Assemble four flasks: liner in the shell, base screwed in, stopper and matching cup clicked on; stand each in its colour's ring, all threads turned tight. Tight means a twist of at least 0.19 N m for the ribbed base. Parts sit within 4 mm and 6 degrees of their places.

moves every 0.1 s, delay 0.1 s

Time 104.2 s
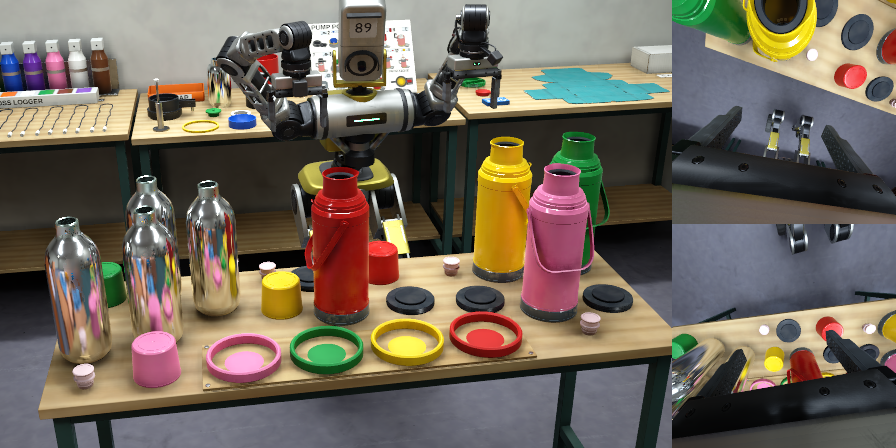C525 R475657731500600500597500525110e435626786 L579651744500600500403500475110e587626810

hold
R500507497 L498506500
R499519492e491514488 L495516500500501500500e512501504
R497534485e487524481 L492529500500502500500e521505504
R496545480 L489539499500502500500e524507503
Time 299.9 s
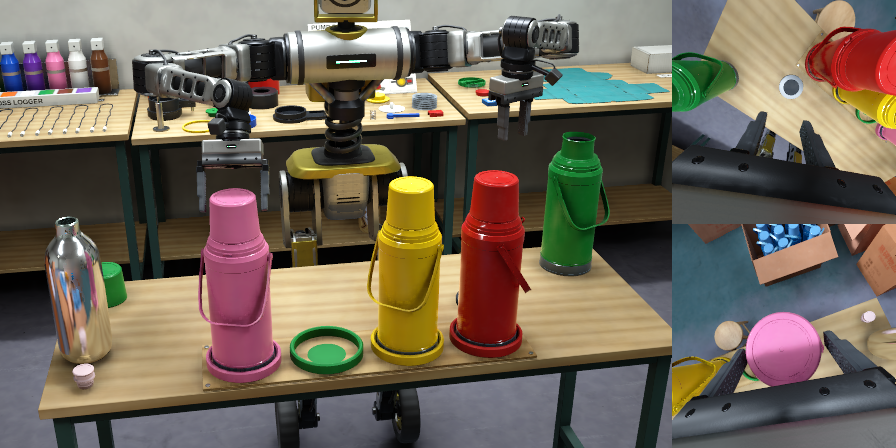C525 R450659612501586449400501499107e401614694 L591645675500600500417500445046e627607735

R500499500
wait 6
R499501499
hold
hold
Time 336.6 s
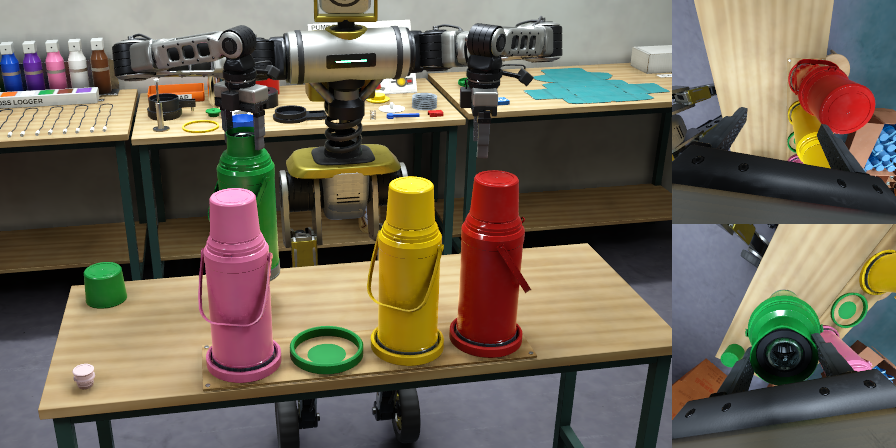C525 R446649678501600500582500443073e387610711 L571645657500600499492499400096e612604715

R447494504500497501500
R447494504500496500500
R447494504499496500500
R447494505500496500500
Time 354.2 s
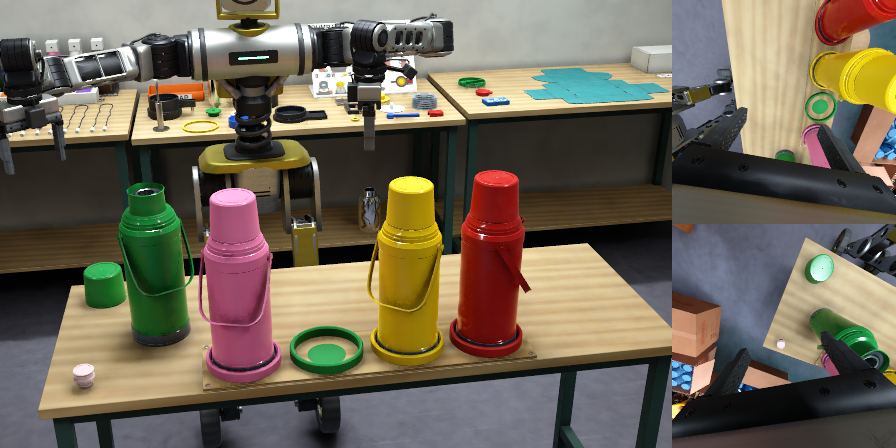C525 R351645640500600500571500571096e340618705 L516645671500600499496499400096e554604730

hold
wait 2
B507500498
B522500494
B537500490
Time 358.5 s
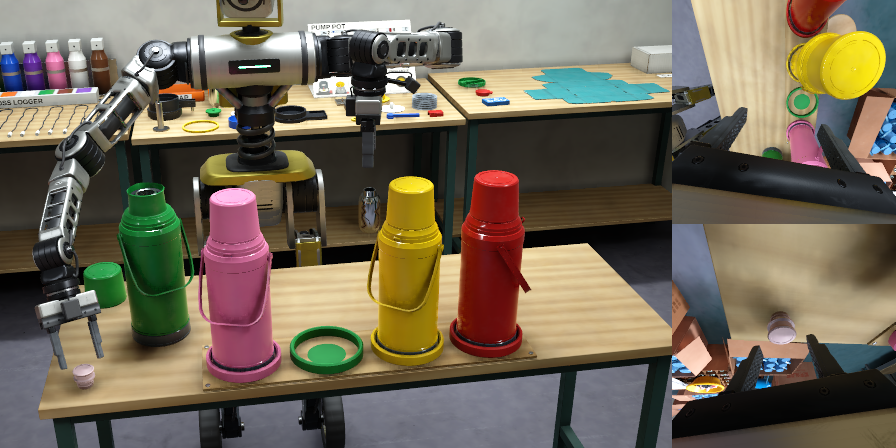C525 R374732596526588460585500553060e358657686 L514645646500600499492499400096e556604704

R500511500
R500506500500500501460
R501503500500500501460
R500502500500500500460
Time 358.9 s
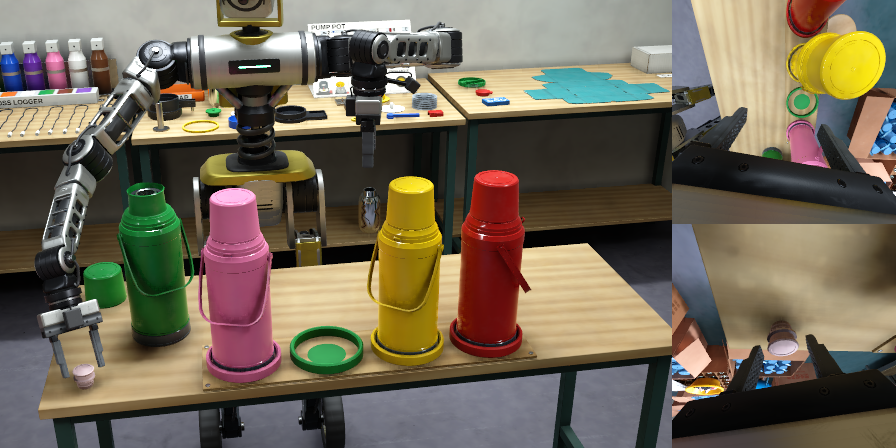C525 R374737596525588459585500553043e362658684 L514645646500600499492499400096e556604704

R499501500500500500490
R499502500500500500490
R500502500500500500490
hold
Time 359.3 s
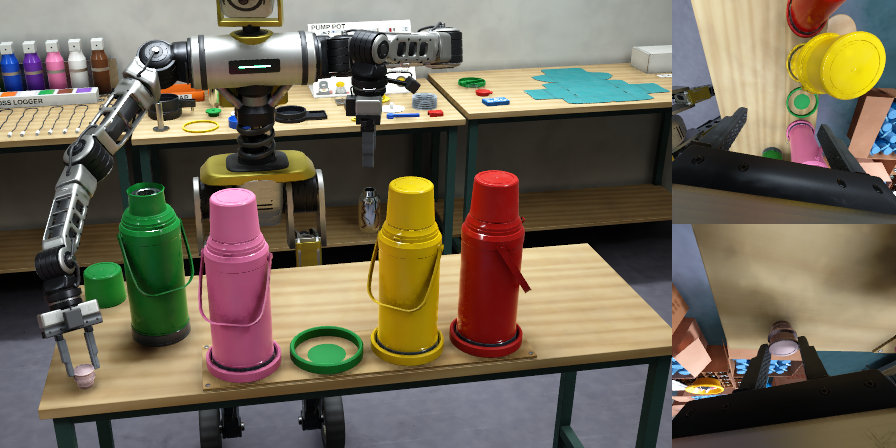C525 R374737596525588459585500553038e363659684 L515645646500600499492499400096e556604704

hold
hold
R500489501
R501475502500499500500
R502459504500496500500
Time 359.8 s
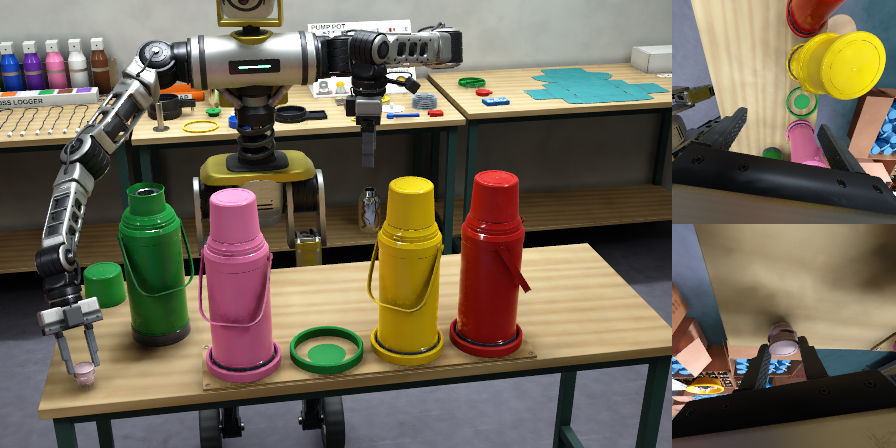C525 R374734596525588459585501553038e361658685 L515645646500600499492499400096e556604704

R505451508500494500500
R506447511500492499500
R507447514501490499500
R509447515501488500500
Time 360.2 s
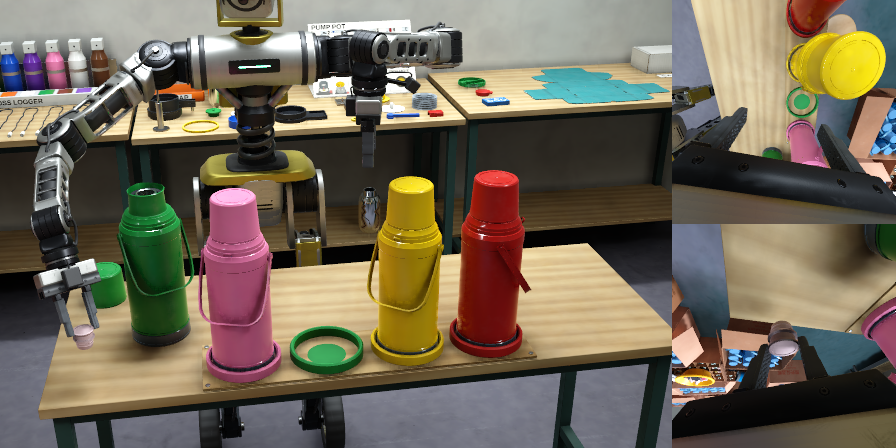C525 R376713600529588462579501561038e348650690 L514645646500600499492499400096e556604704

R510447516500488500500
R511448518500488499500
R511449520500488499500
R512449520500488500500
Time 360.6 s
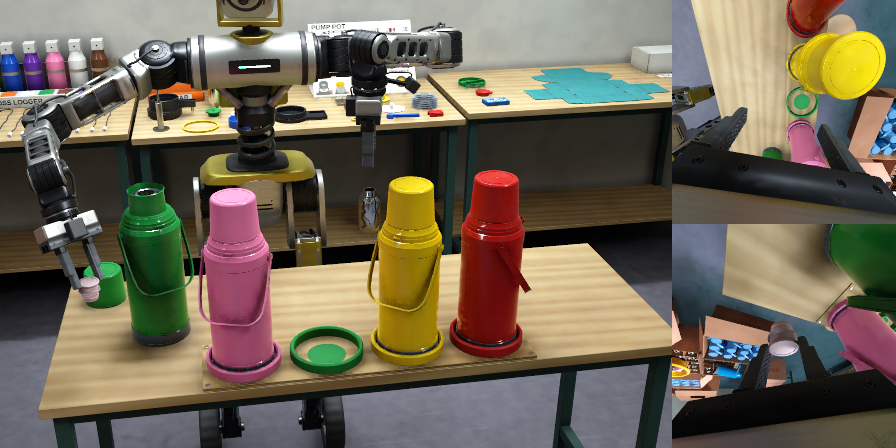C525 R380691607535588467568500574038e339642694 L514645646500600499492499400096e556604704

R513450521501489500500
R513451522501489500500
R514452523500488499500
R515453526500488499500
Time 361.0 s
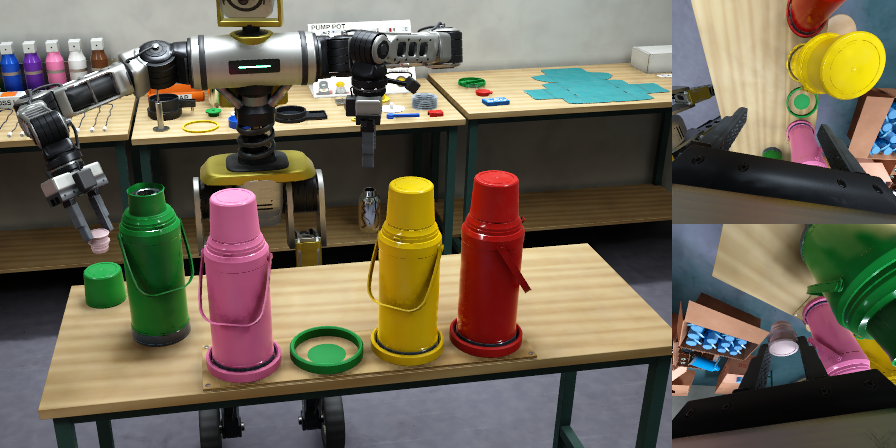C525 R385670617540588474555501584038e335635696 L514645646500600499492499400096e556604704

R516456528500489500500
R519462531501489500500
R521469535501488500500
R522483539500489500500
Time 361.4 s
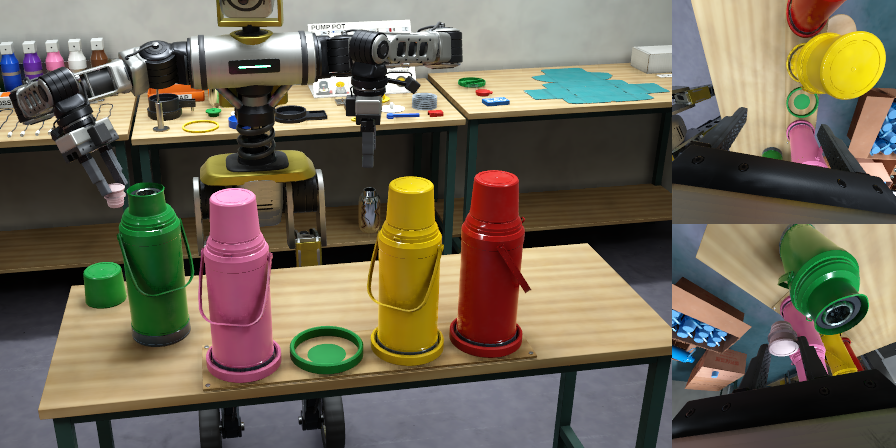C525 R393652629544588481540500592038e333629697 L514645646500600499492499400096e556604704

R522496540500491500500
R519504534501493499500
R514505524501495499500
R507504512
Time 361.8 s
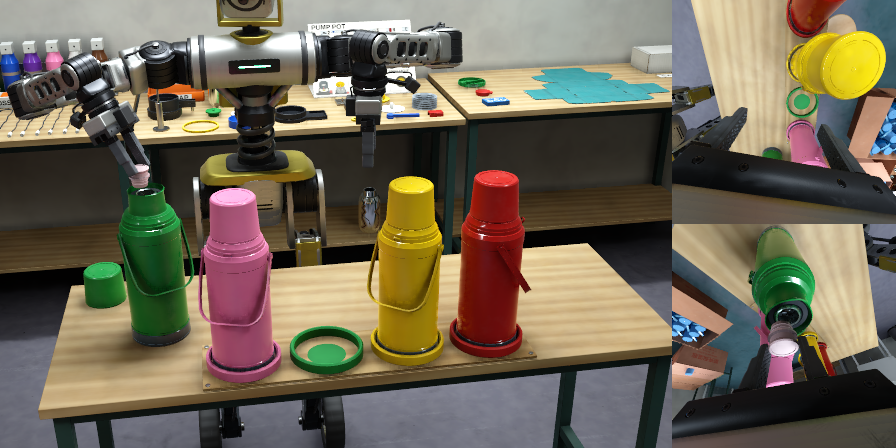C525 R401650645546588486528500596038e331628701 L514645646500600499492499400096e556604704

hold
R501500500
hold
R500500500
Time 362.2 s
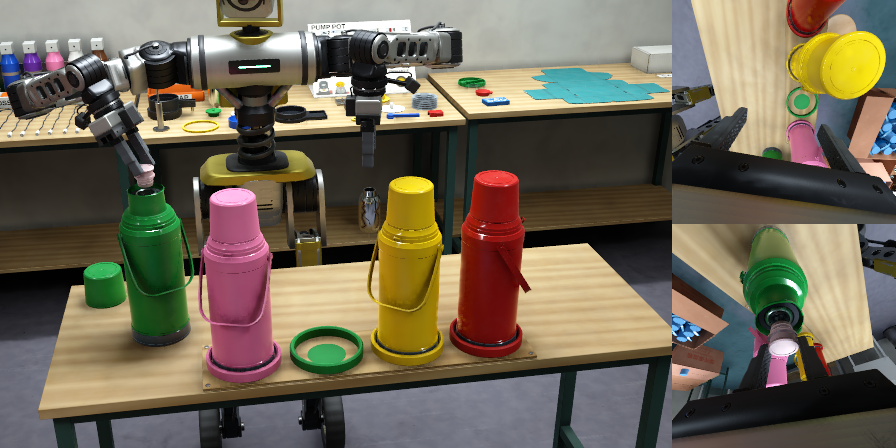C525 R402651647546588487527500596038e330628702 L514645646500600499492499400096e556604704

R499503500
R499507499
R499512499
R499515500e497499505
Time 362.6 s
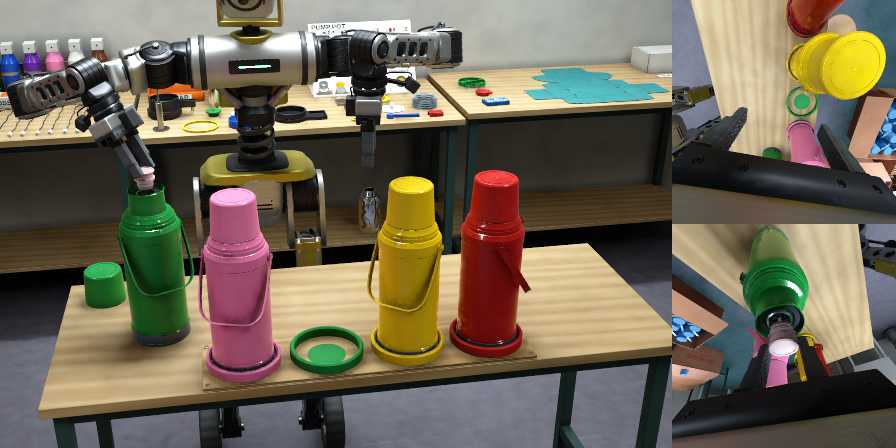C525 R402652646546588487527500596038e330628703 L514645646500600499492499400096e556604704

R500516500
R500514500499500500500
R500516500
R500516500
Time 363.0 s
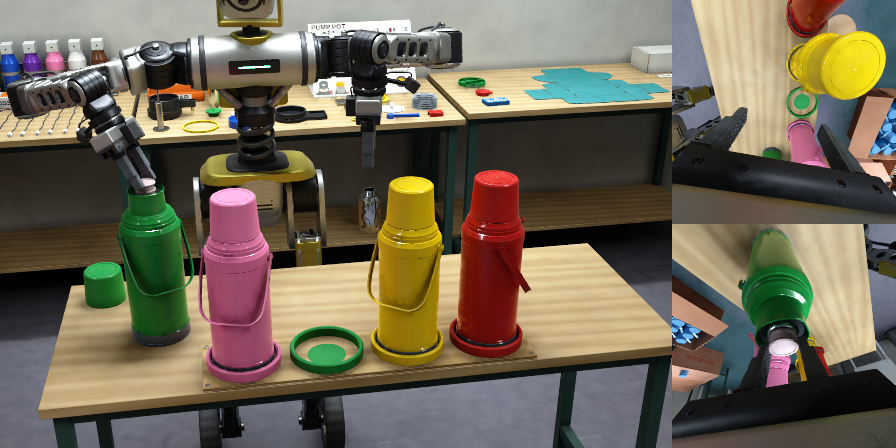C525 R402659646546588486527501596038e329629704 L515645646500600499492499400096e556604704

R499514500
hold
hold
hold
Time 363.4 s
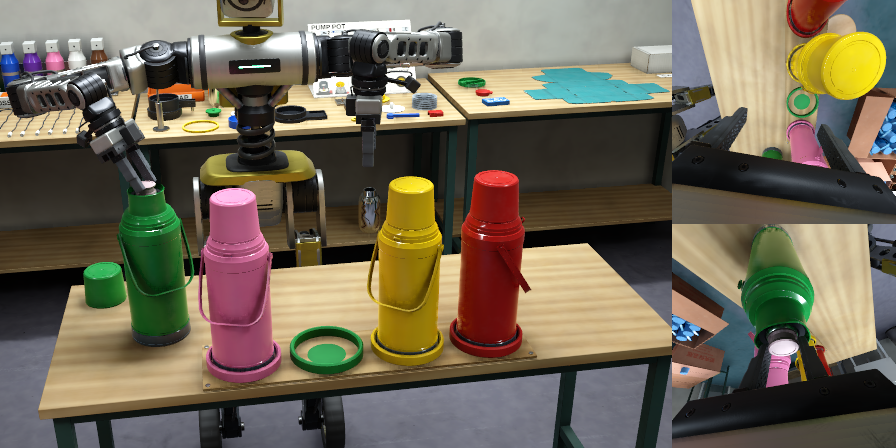C525 R402660646548587485527501596038e328629706 L515645646500600499492499400096e556604704

hold
R499507500
R499501500502500502510
R500500500501500502508
R500499500
hold
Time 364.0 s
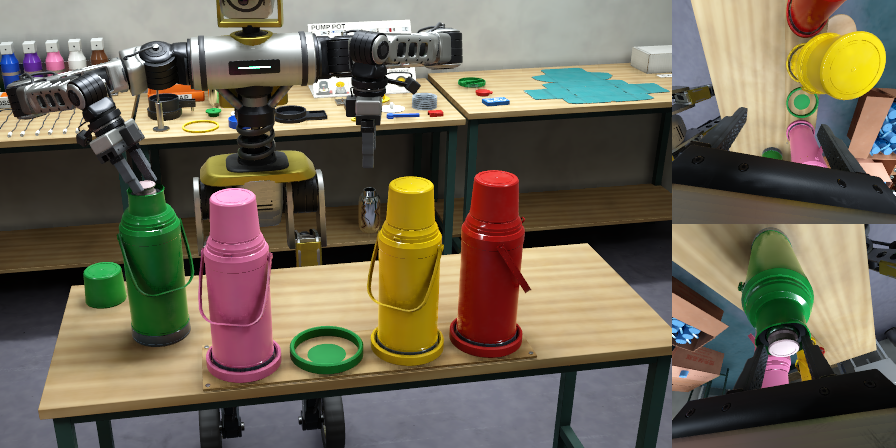C525 R402660646546588487527500596046e329629705 L514645646500600499492499400096e556604704

hold
hold
hold
hold
R498489502 L507500506
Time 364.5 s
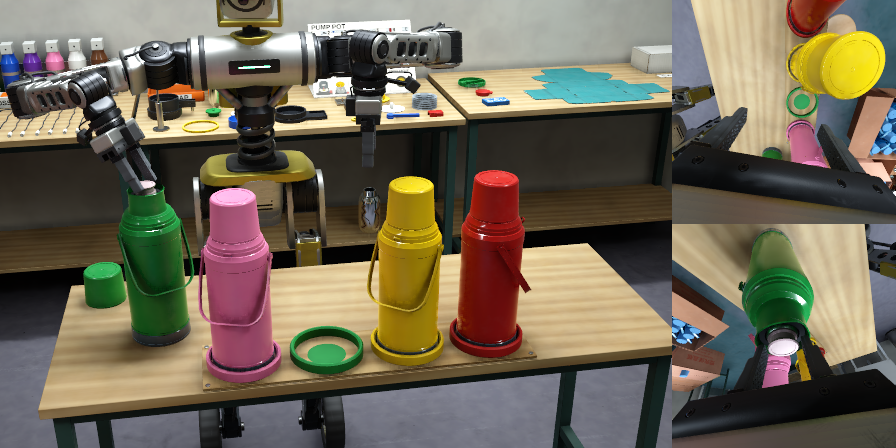C525 R402659647546588486527501596046e329629705 L514645646500600499492499400096e556604704

R495479505501498500504 L515501513
R487479514501493500500 L524500522
R477486522500486500507 L530500527
R468494531500477500500 L531500529501500500500
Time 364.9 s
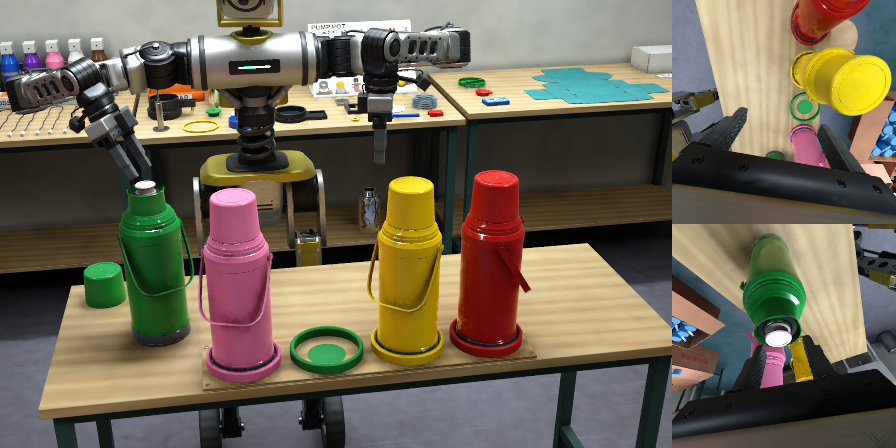C525 R398652650547588490520500598057e328627706 L522645653500600499492499400096e561605709

R463502537500471500508 L529500527
R463513536500468500500 L523500521
R467523532500467500508 L516499514
R474537526501466500500 L508500507
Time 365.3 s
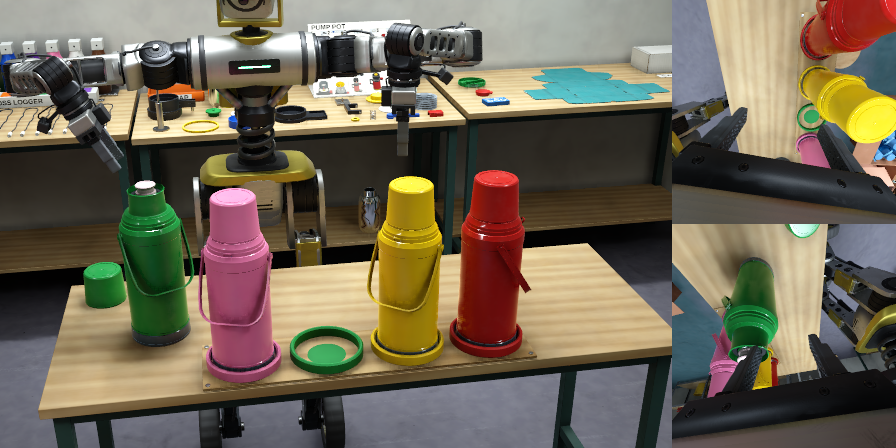C525 R383655665547588510478501598073e322621720 L533645663500600500492500400096e569608722

R480547520501466500508
R484552516500466500500
R487554514499467501508
R488555512499467501500
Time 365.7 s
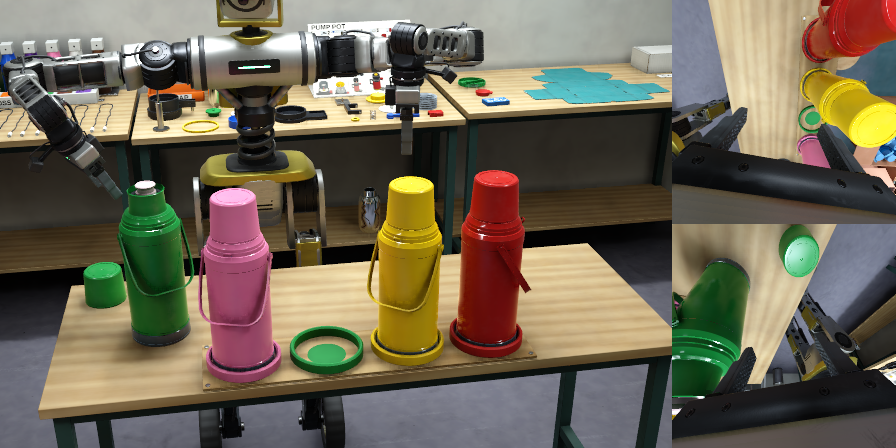C525 R375675674537587532434500576089e322622721 L534645664500600500492500400096e571608724

R488554512500467500508
R486553513500467500500
R484553515500467500507
R482551516499468500500
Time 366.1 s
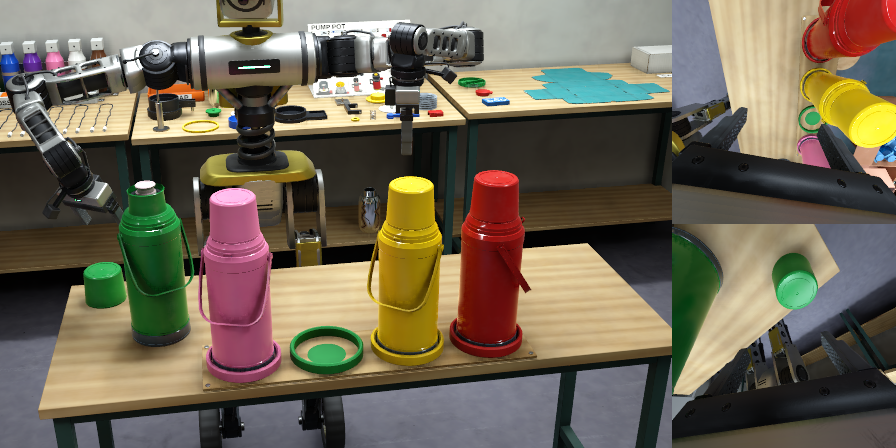C525 R369698679517587545407500536104e324630715 L534645664500600500492500400096e571608724

R482548516499470500503e505512494
R486538513499478500500
R490526508499486500500
R495513504500493500500
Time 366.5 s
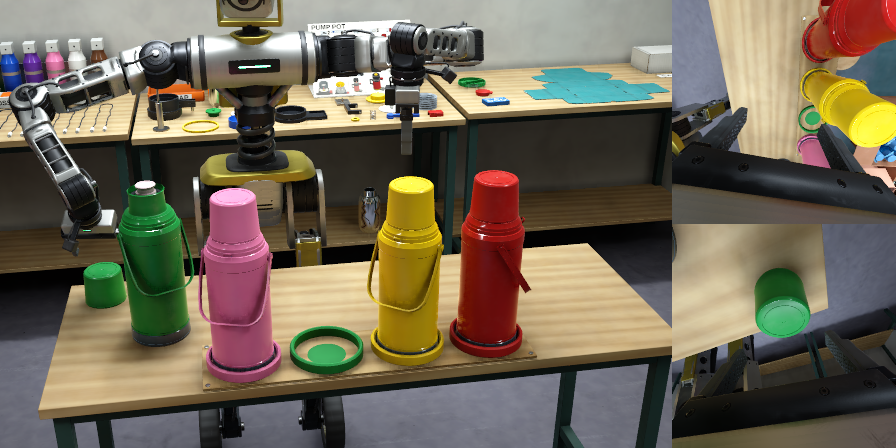C525 R362716686500588548400500499107e326636713 L534645664500600500492500400096e571608724

hold
hold
hold
hold
R500513500499500501500
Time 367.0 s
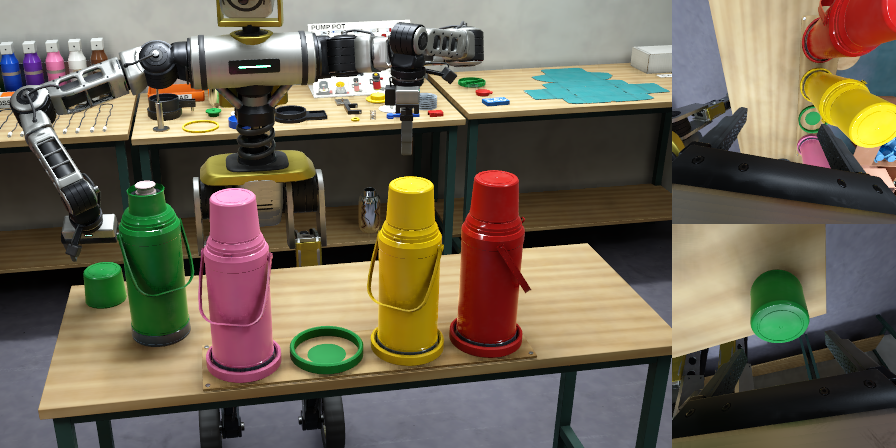C525 R362718686498588548400500495107e327637713 L534645664500600500492500400096e571608724

R499525500
R500530501
R500527500500501500492
R500520500
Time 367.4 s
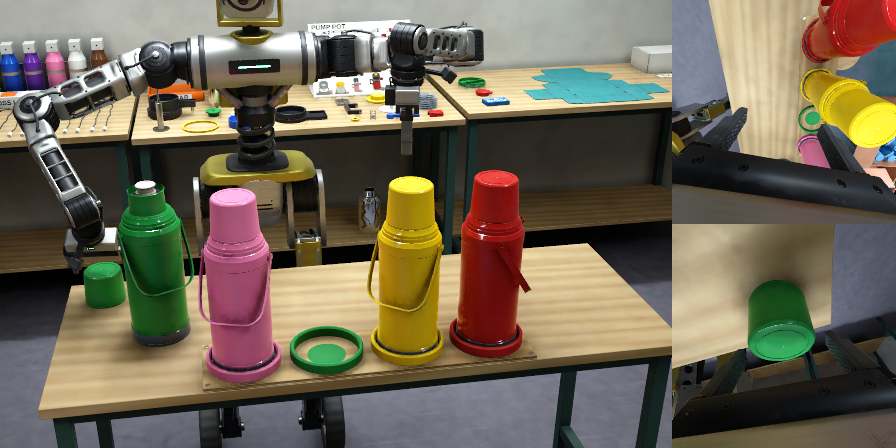C525 R362728686497588548400500495107e328641711 L534645664500600500492500400096e571608724

R500511500500500500492
R500505500
R500503500499500500492
hold
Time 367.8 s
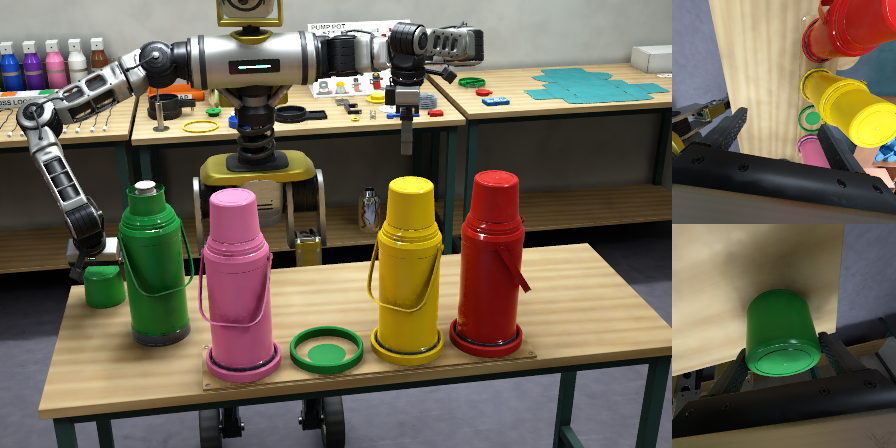C525 R361733686497588548400499495088e330644710 L534645664500600500492500400096e571608724

R500501500500500500492
hold
hold
R501488500500501499492
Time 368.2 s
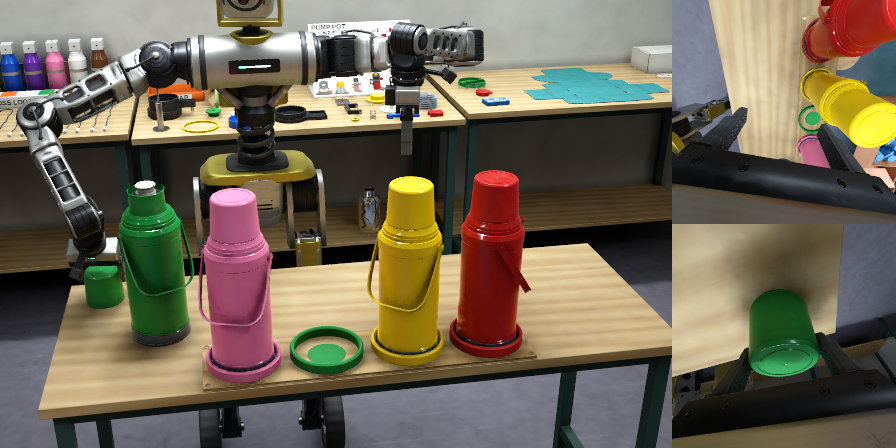C525 R361733686497588548400499495083e330644710 L534645664500600500492500400096e571608724

R503474499500502499500
R507459496500505500500
R512450495500509500500
R515446491500514500492
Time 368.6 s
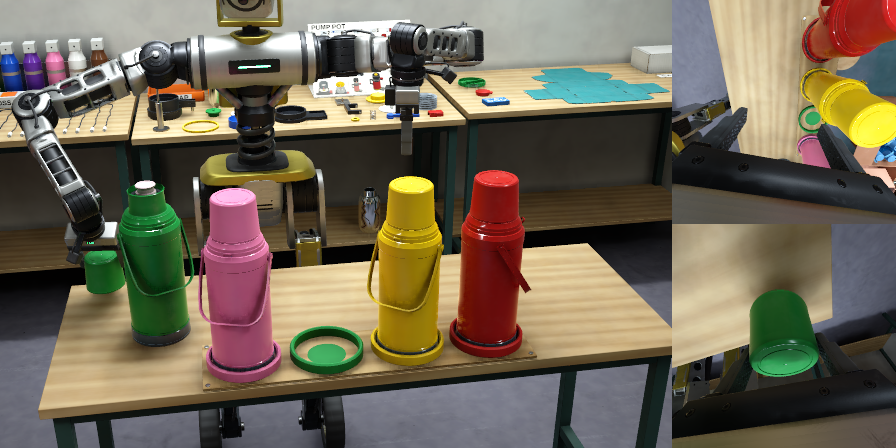C525 R364720685500588547400500500081e328640712 L534645664500600500492500400096e571608724

R516447489500517500500
R518447487501518500500
R518448485501518500500
R517448484500518499500
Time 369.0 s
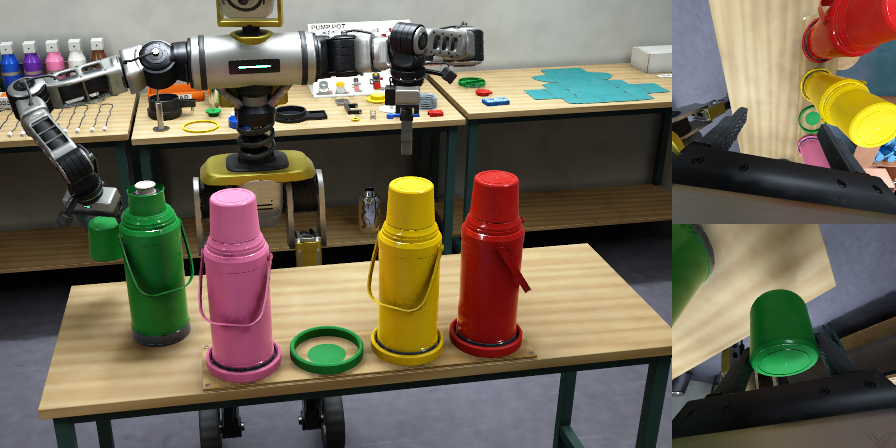C525 R371697680512588546403500525080e325632714 L534645664500600500492500400096e571608724

R516448485500519499500
R515447485500519500500
R514447486501518500500
R514447486501518499500
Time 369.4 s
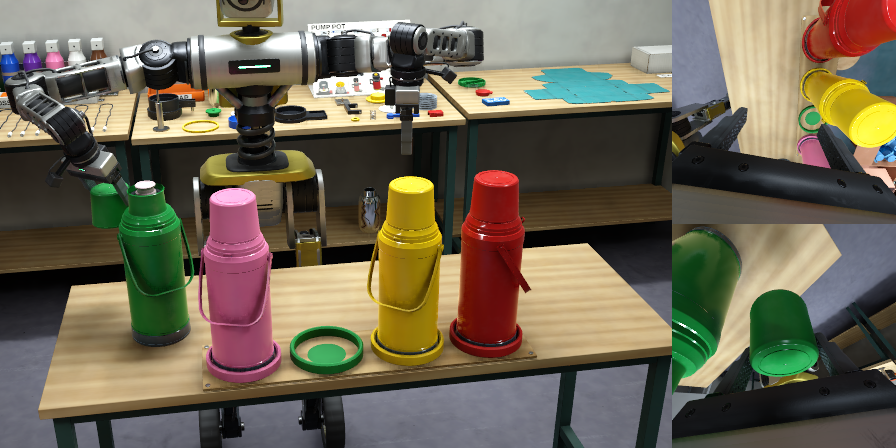C525 R377674674524588540414500550080e325629713 L534645664500600500492500400096e571608724

R514448485500518499500
R515449485500518500500
R517451483500519500500e508494482
R522460479500519500500e511495478
